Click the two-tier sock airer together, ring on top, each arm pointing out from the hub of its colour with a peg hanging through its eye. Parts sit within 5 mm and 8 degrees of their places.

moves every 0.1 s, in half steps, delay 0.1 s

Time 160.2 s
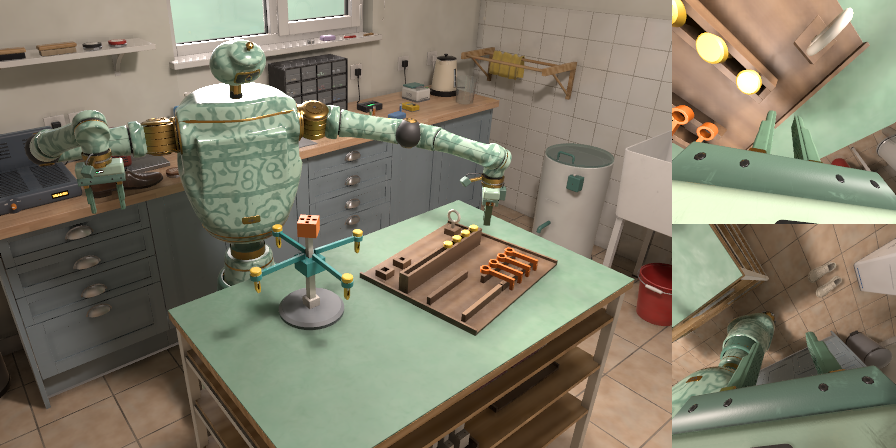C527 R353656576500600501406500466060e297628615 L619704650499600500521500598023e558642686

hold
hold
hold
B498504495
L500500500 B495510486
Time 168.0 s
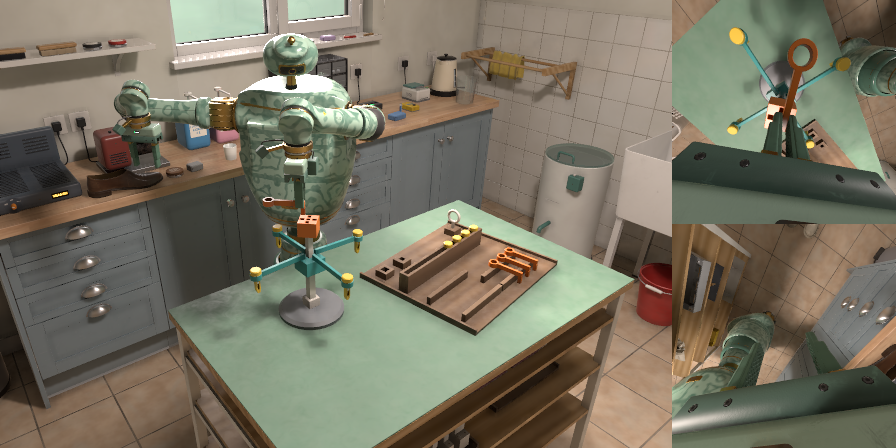C527 R354656652500600501402500519060e326628714 L479645557500600500513500599007e521611612

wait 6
L498502500
L496506497
L498508500
L500508502
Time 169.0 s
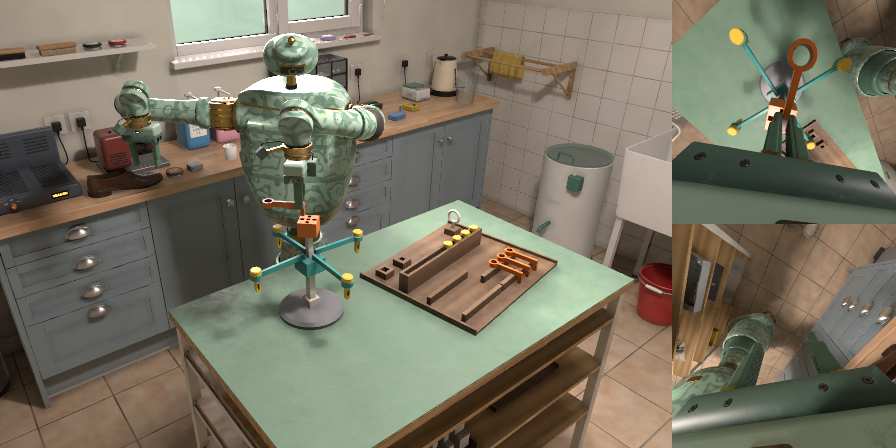C527 R354656652500600501402500519060e326628714 L479646557500600500513500599007e520611612

L500508500
L500510500
L500512502
L502512502
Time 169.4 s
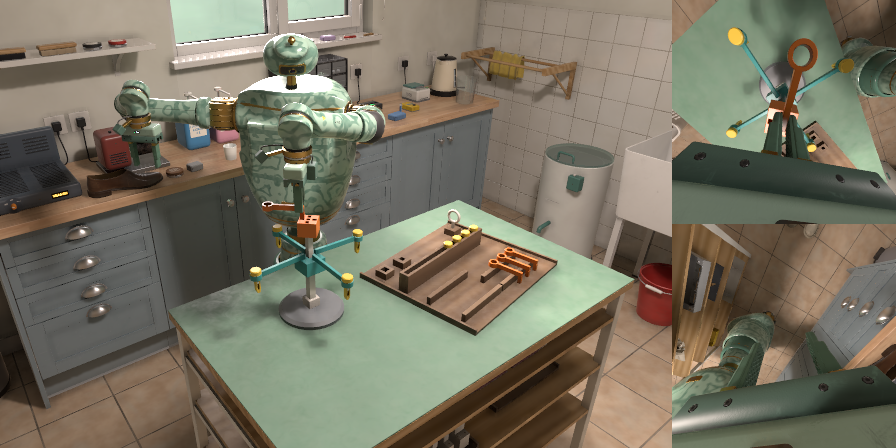C527 R354656652500600501402500519060e326628714 L479648557500600500513500599007e521612612

hold
hold
hold
L500508500
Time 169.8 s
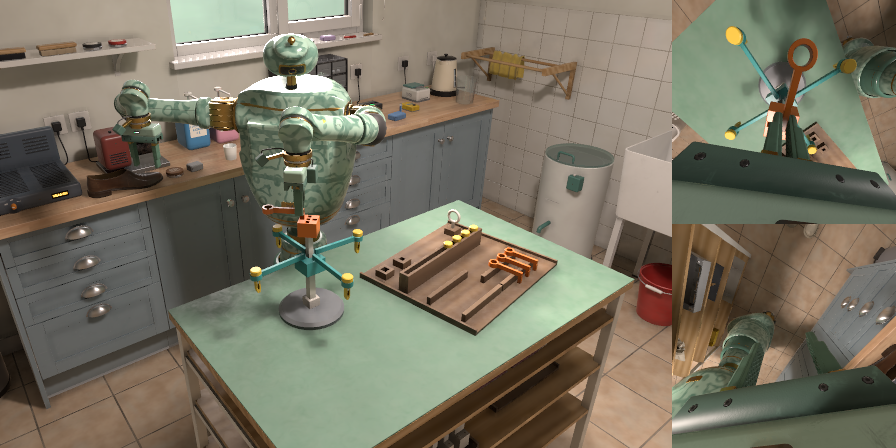C527 R354656652500600501402500519060e326628714 L479650557500600500513500599007e522613611

L500518500
L502518500
L502514502500500500517
hold
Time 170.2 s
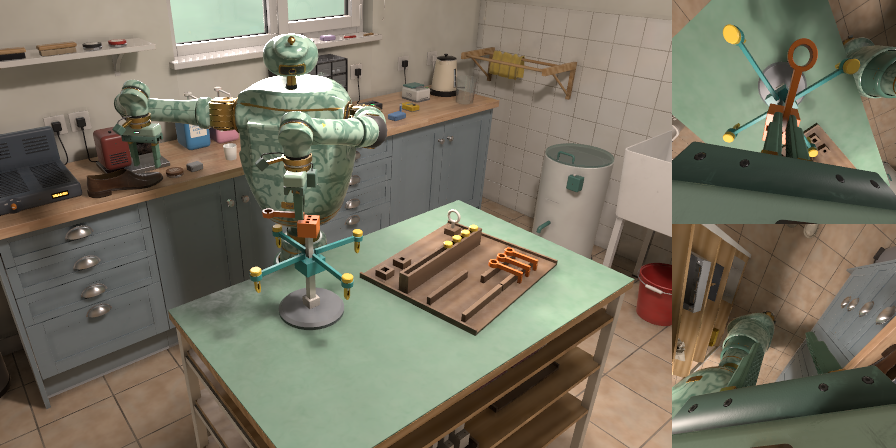C527 R354656652500600501402500519060e326628714 L479653557500600500513500599007e523615611

hold
hold
L500500500
L500486500
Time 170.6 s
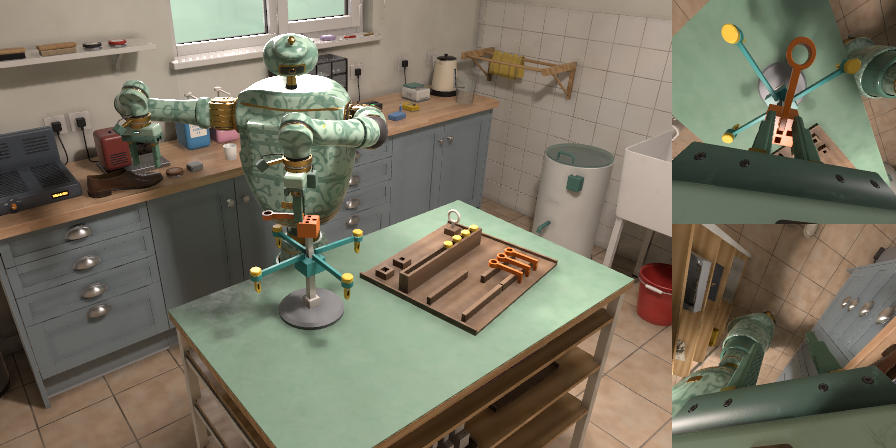C527 R354656653500600501402500519060e326628714 L479653557500600500513500599024e523616611

L502468500
L502456502
L500458502
L500474500
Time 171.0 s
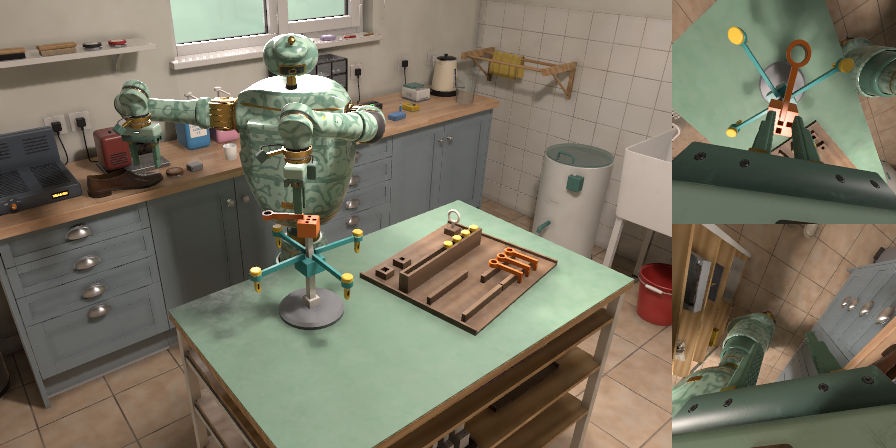C527 R354656652500600501402500519060e326628714 L479646557500600500513500599024e521612612

L500492500
hold
hold
B499501499
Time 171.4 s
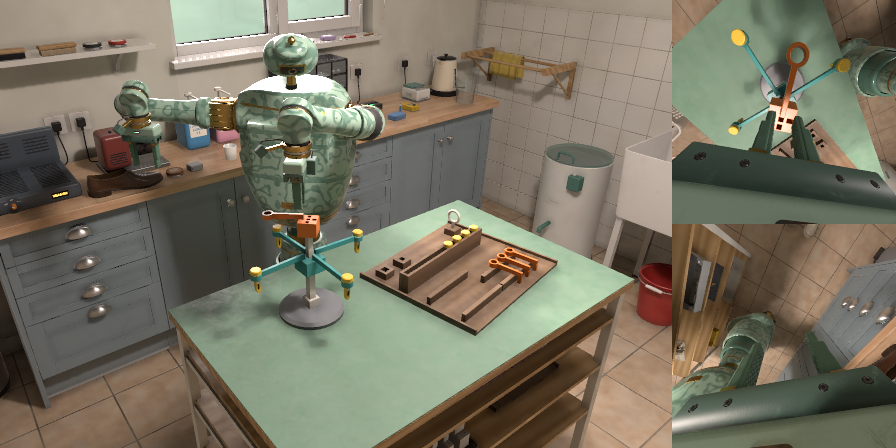C527 R354656652500600501402500519060e326628714 L479644557500600500513500599024e519610612

B496506498
B492514496
B490517495
B492513496
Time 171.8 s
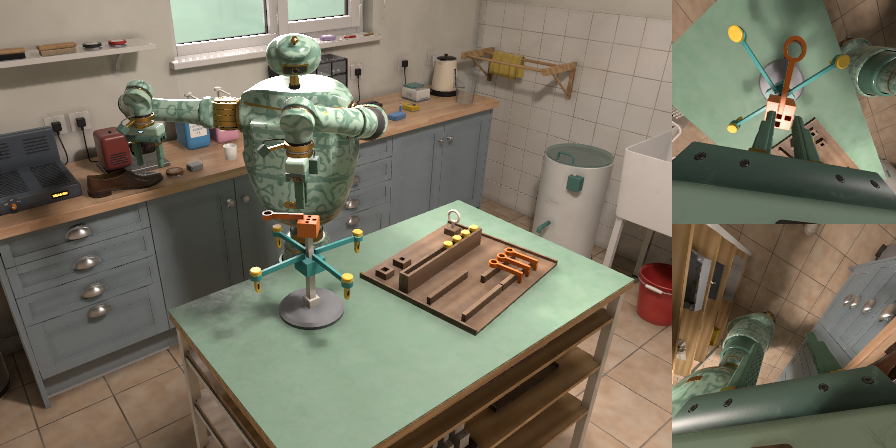C527 R356657654501600501402501520060e329628716 L480645558501600500514500599024e522610613

hold
hold
hold
hold
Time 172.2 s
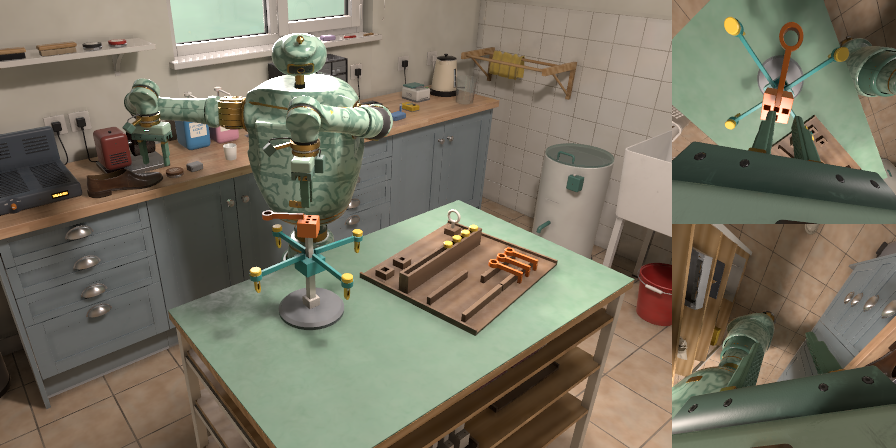C527 R359657656501600501402500520060e333628719 L483645559501600500515500599024e525610614

hold
hold
hold
hold
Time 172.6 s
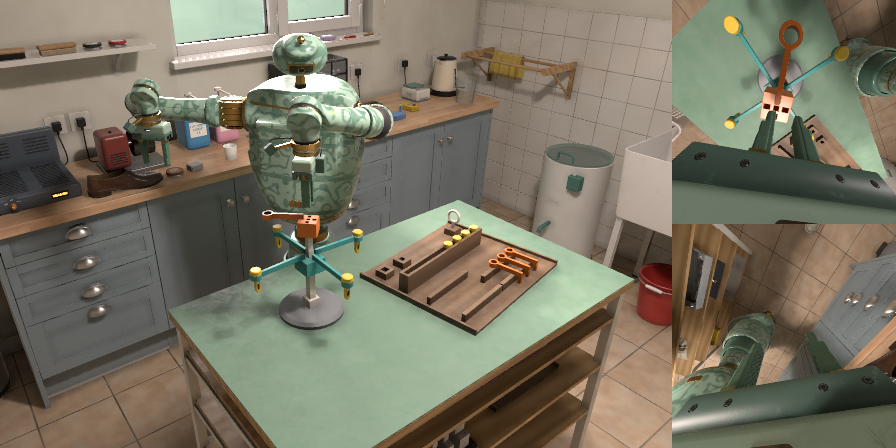C527 R360656657500600501402500520060e333628719 L484644559500600500515500599024e525610614

hold
hold
L514504503500502500500
L531510507500504500500
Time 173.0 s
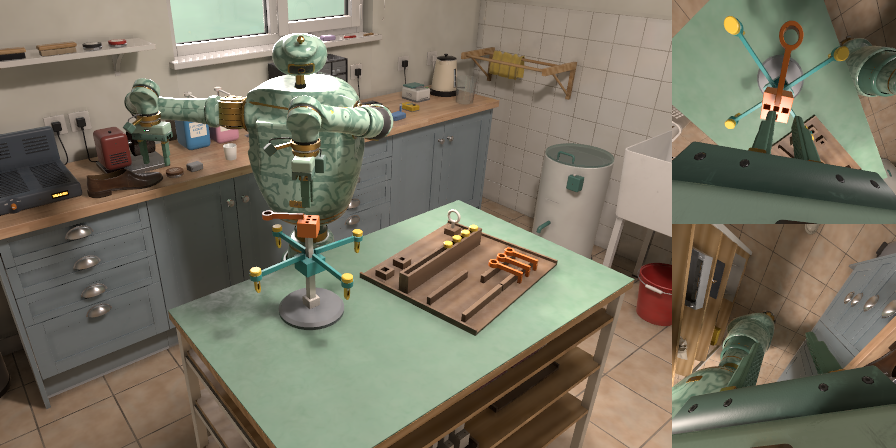C527 R360656657500600501402500520060e333628719 L484645559500600500515500599024e525610614

L563520511500506500500
L588528517500510500500
L606536520502514502500
L618540523502514500500
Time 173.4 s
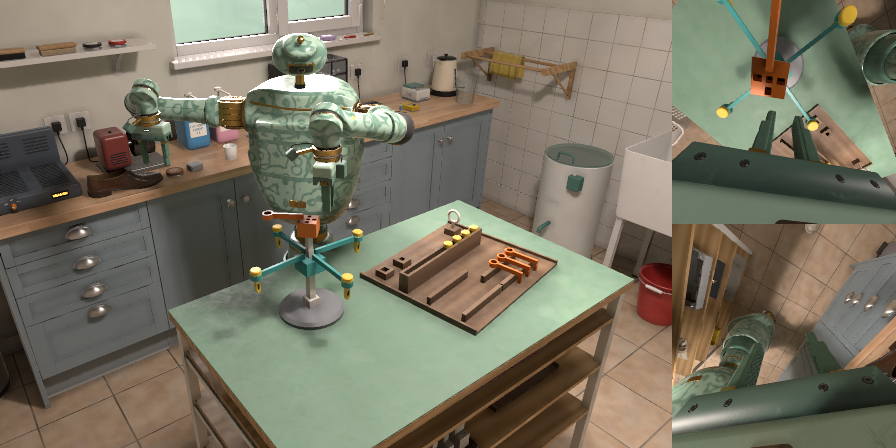C527 R360656656501600501402500520060e333628719 L499650562501600500521500598024e541614614

L622542524502514500500
L622540524502514500500
L620540521500514500500
L620542521500514500500
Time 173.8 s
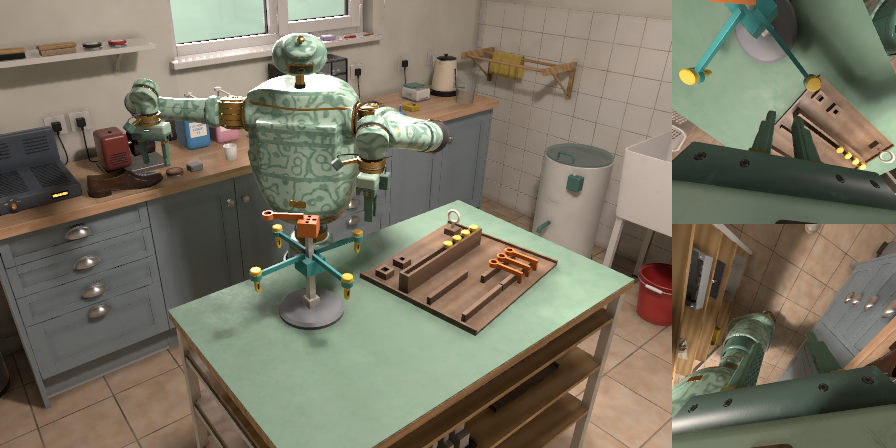C527 R360656657501600501402500520060e333628719 L526659567500600500532500595024e566622620

L622544524502514498500
L620542523502516498500
L620540523500516500500
L620540523500514500500
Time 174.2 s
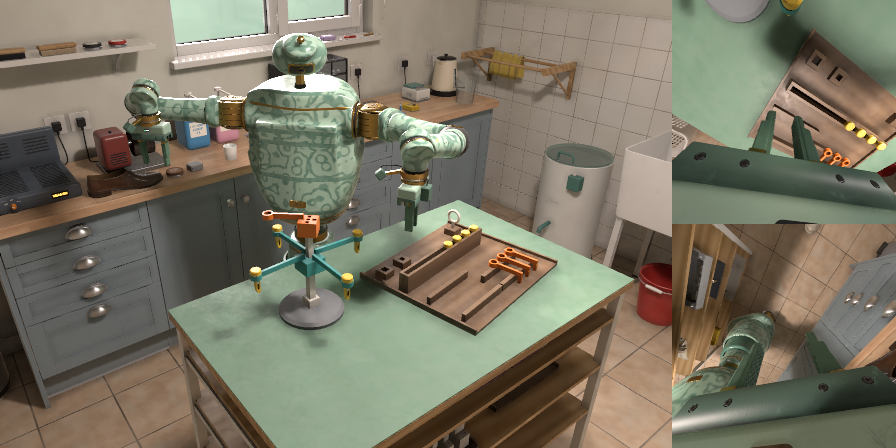C527 R360656656501600501402500520060e333628719 L552669572500600500543500590024e583630632

L620542523500514500500
L618542521500514500500
L618540521500514498500
L620542523498514498500
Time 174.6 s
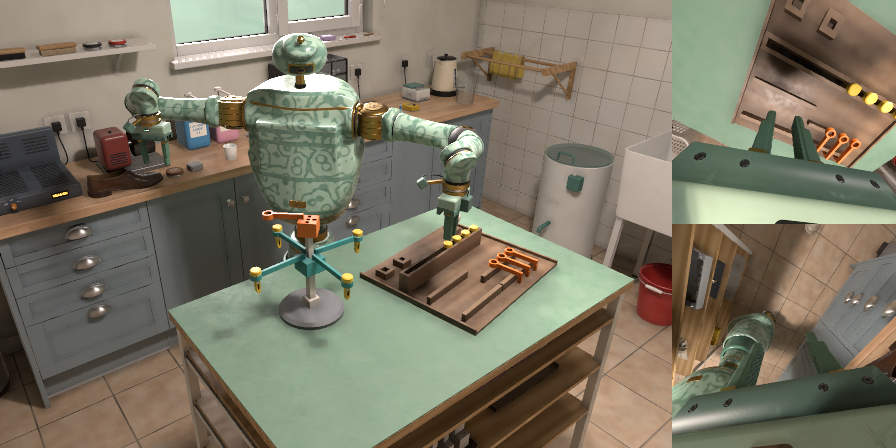C527 R360656657501600501402500520060e333628719 L579678577500600501552500585024e593635644

L620542523498514500500
L622542524500514500500
L618542521500514500500
L616546520498514498500
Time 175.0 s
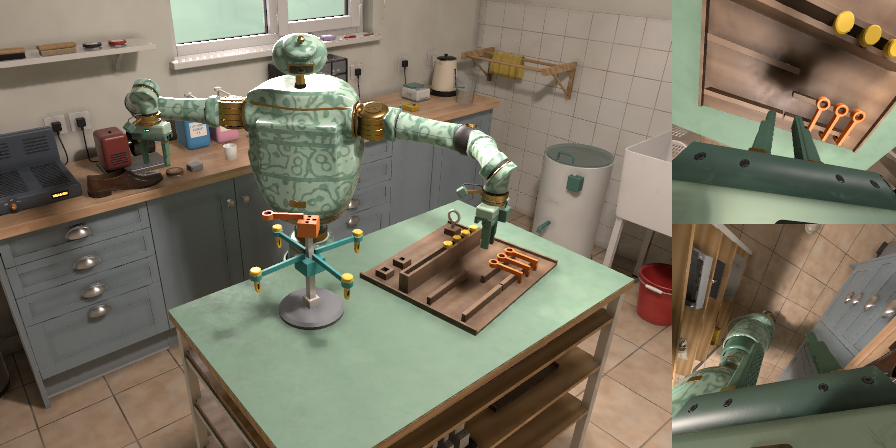C527 R360656657500600501402500520060e333628719 L602686581499600501560500580024e598636653

L606556520498512498500
L590564517498510498500
L557562510498508498500
L526552503
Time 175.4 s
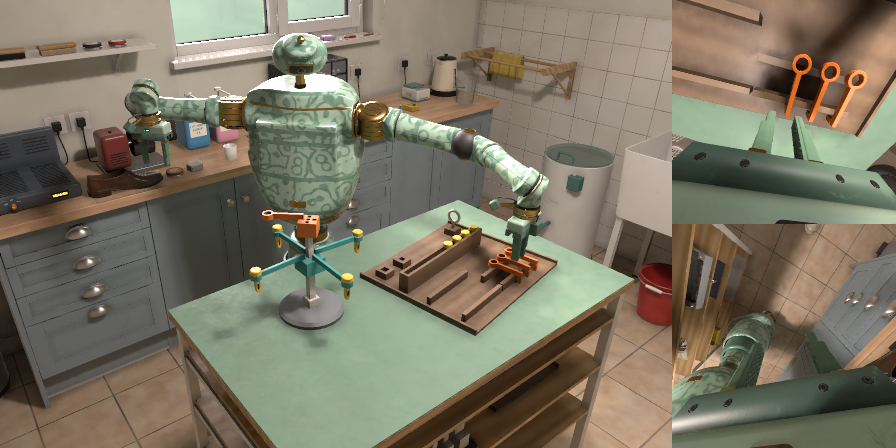C527 R360656657500600501402500520060e333628719 L628700586500600501568500573024e597639651

L506534501
L500520500
L498510500
L498506500
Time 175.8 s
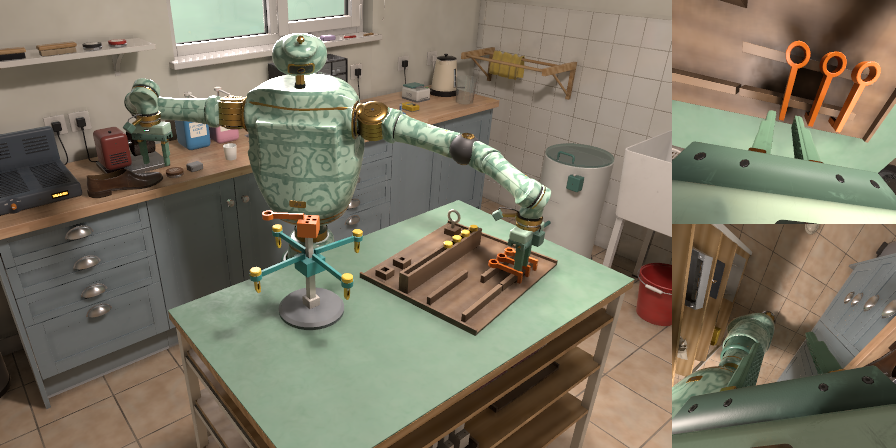C527 R360656657500600501402500520060e333628719 L629707587500600500569500572024e596642650

hold
L500502500
hold
hold
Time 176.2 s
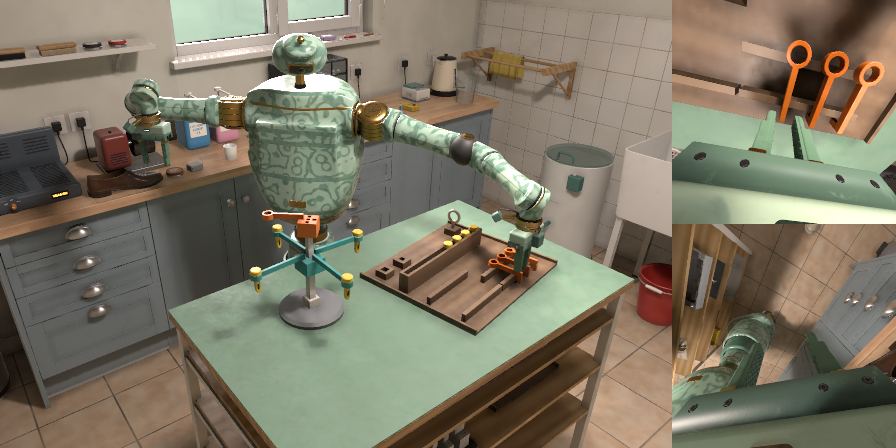C527 R360656657500600501402500520060e333628719 L629708586500600500569500573024e596643650

hold
L498506500
L498516500
L498522500
L500522500
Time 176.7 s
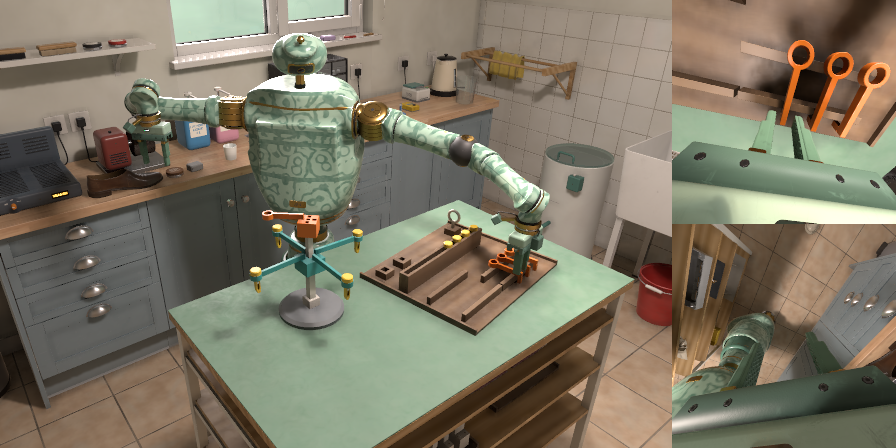C527 R360656657500600501402500520060e333628719 L629710586500600500569500573024e596644649

L500514502
L500506502500500500476
hold
hold
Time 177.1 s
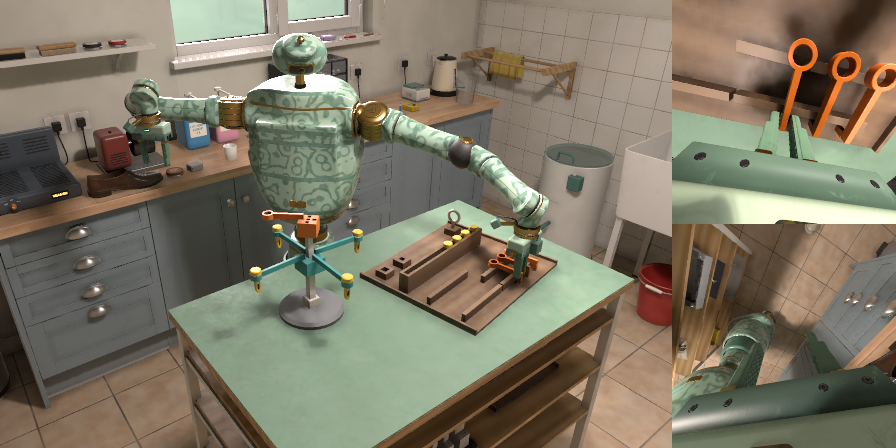C527 R360656657500600501402500520060e333628719 L629713586500600500569500573007e595645649

hold
L500496500
L498482500
L492464498500502500500
L464444495500508500500
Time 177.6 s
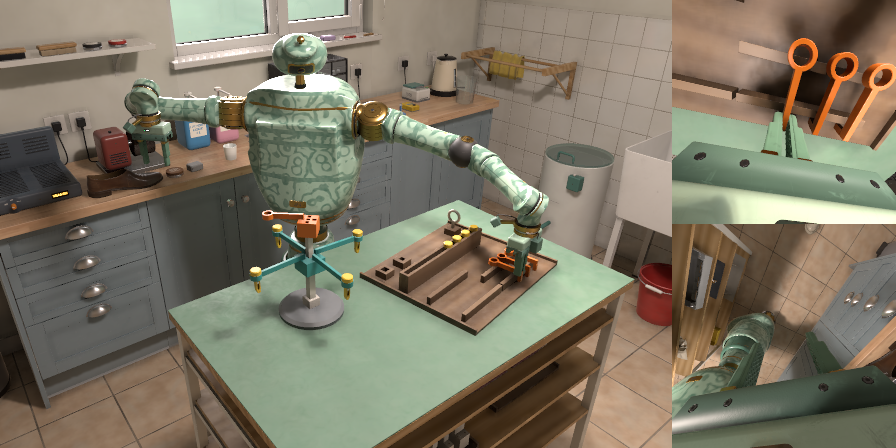C527 R360656656500600501402500520060e333628719 L628711586500600500569500572007e595644649

L431430490500514500500
L401430483500518502500e513472515
L384438480502522502500e504478503
L377442480502524502500
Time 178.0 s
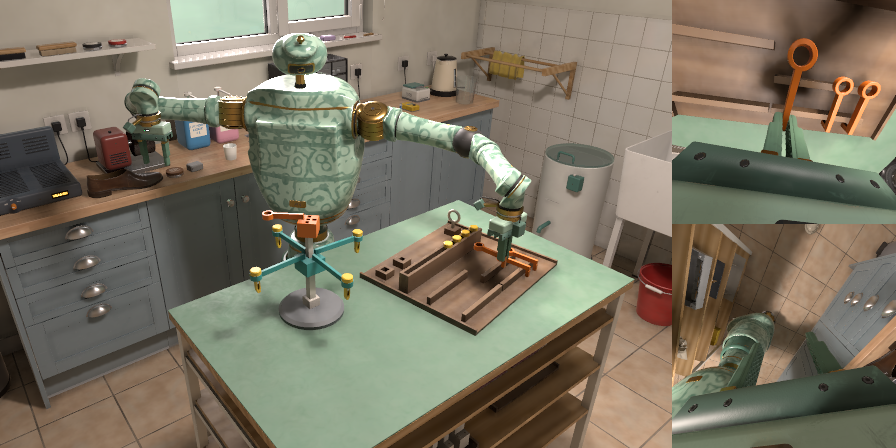C527 R360656657500600501402500520060e333628719 L612697583501600500577500564007e599639654

L375442480502522502500
L375440480502522502500
L375440480502524502500
L375442480502524500500
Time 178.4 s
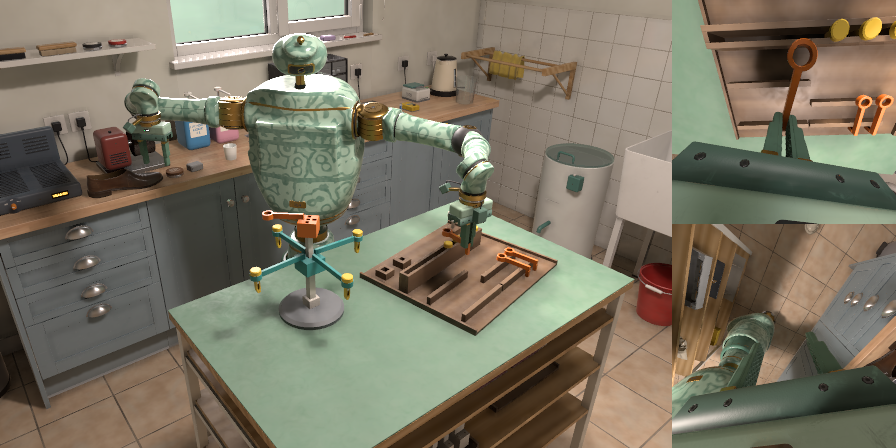C527 R360656657500600501402500520060e333628718 L585684579500600500587500550007e597637650

L376442478502524500500
L376442478500524502500
L375442480500522502500
L377442482500522500500
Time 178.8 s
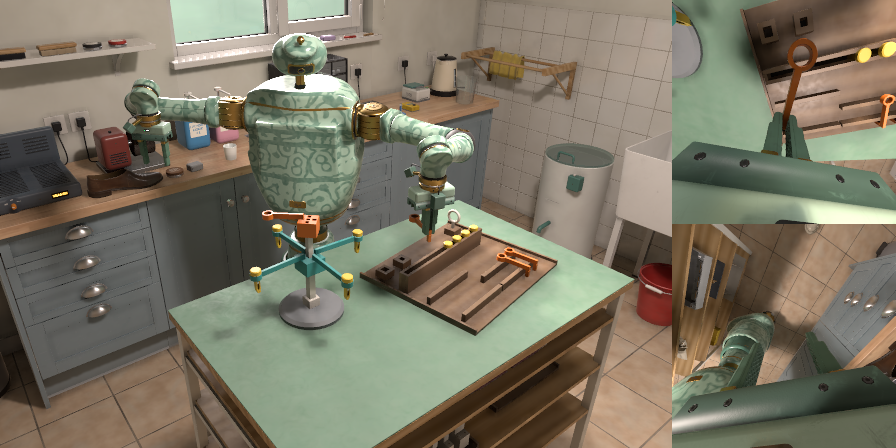C527 R360656656500600501402500520060e333628718 L557671574500600500594500533007e589635638

L377442480500524500500
L377442480500524500500
L379442481500522500500
L379444481500522502500
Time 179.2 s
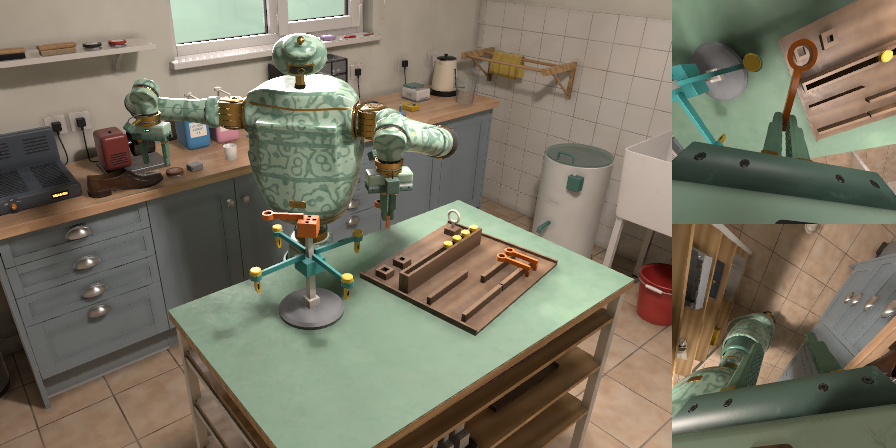C527 R360656656500600501402500520060e333628718 L533660570501600500598499518007e573628624

L377442480500524502500
L379442481498522500500e394444470
L381444483498522500500e388446480
L391452483498520502500
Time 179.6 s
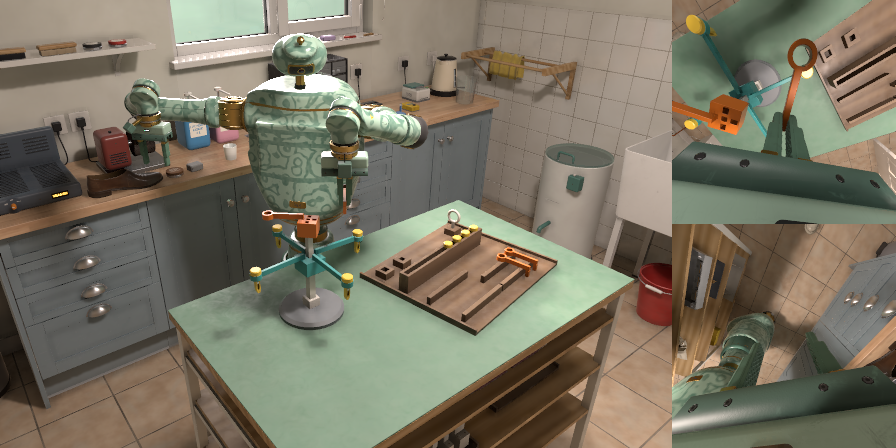C527 R360656656500600501402500520060e333629718 L503646564501600500600499499007e550617615

L407464485498518502500
L441492490498512502500
L468516495500506502500
L490522498
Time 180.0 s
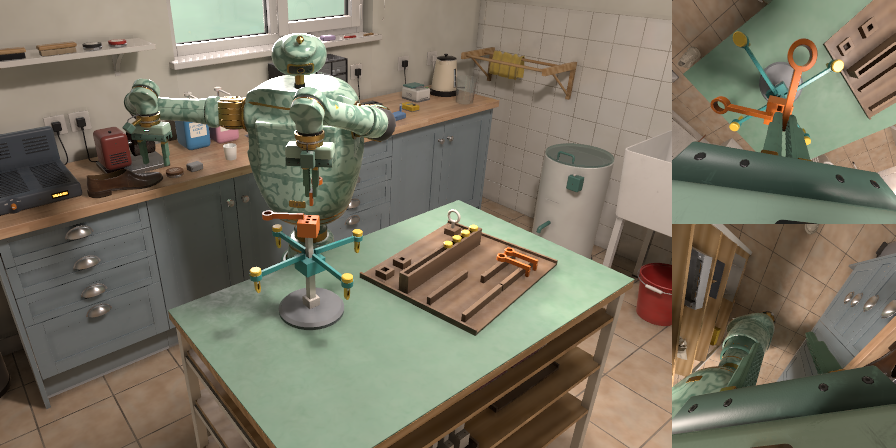C527 R359656657500600501402500520060e333628719 L485641562500600500599500487007e529611614

L500516500
L502510500
L500506500
L500504500
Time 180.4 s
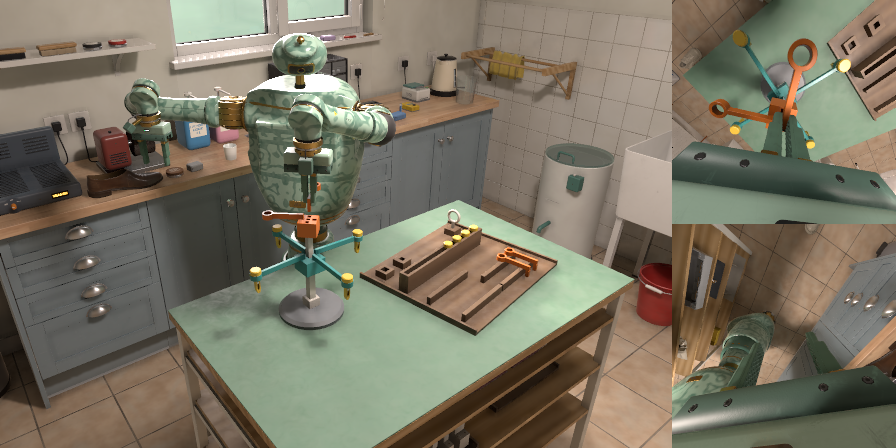C527 R360656657500600501402500520060e333628719 L485644561500600500599500487007e528614613

L502502500
hold
hold
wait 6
L500504502498502498500
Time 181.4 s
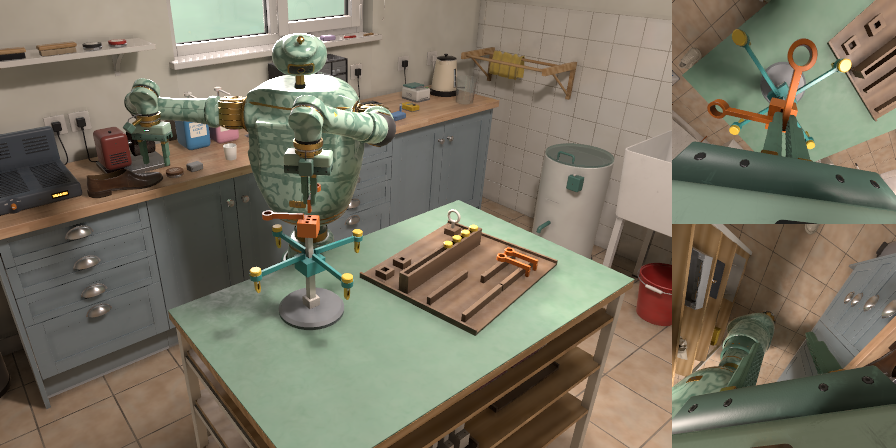C527 R360656657500600501402500520060e333628719 L485645561500600500599500487007e528614613

L500510502
L500512502
L500508500
L500508500
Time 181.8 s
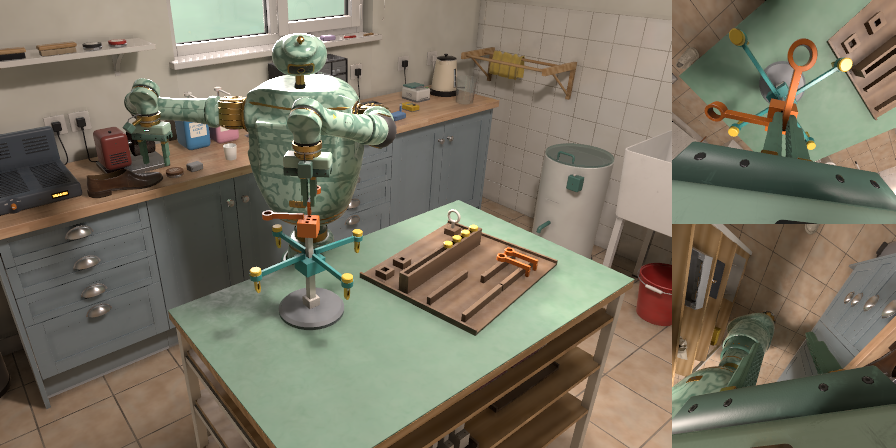C527 R360656656500600501402500520060e333628719 L485646561501600499599499486007e529616612

L500510502
L502512502
L502510500
L500506500
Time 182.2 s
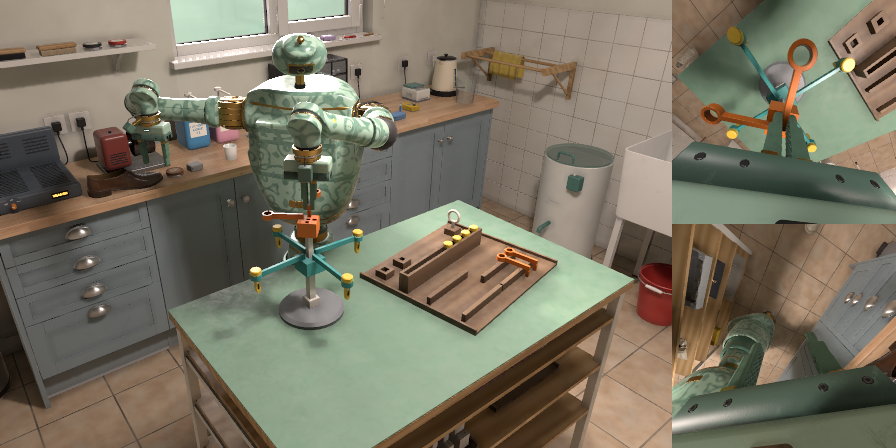C527 R360656657500600501402500520060e333628719 L485649561501600499599499486007e530617612

hold
hold
hold
L502510502
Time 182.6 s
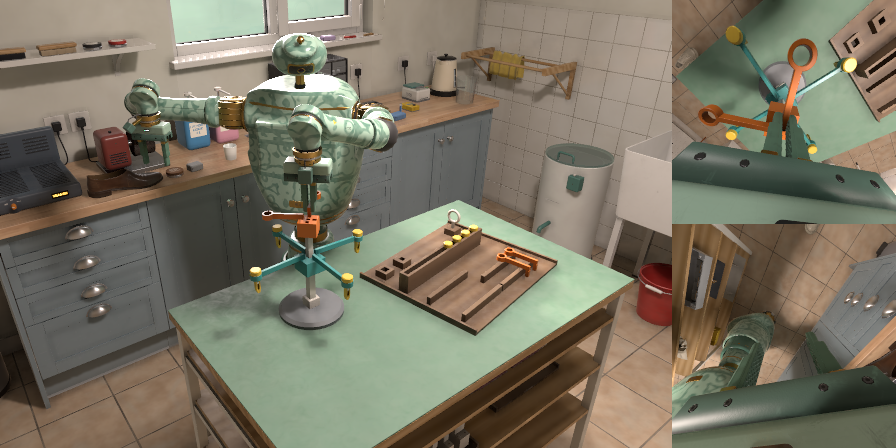C527 R360656657500600501402500520060e333628719 L485650561501600500599499486007e530618612

L502518502
L500518500
L500512500500500500517
hold
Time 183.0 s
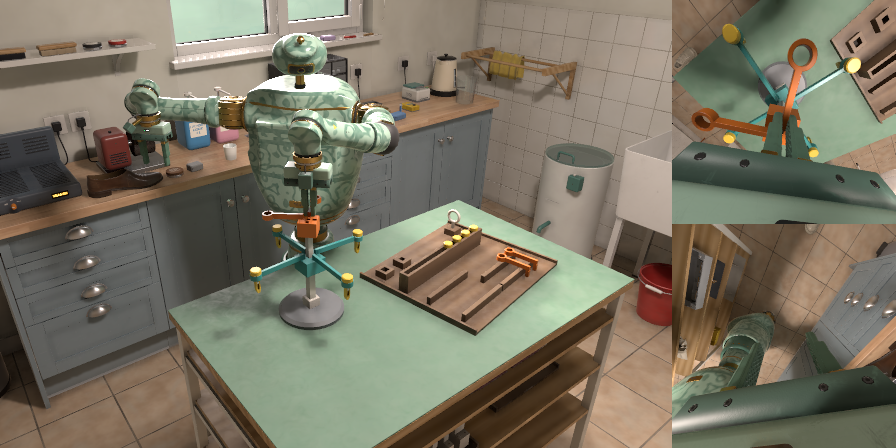C527 R360656656500600501402500520060e333628719 L485653561501600500599499486012e531620612

L502504500
hold
L502500500
L502488500
L504470501500498500500
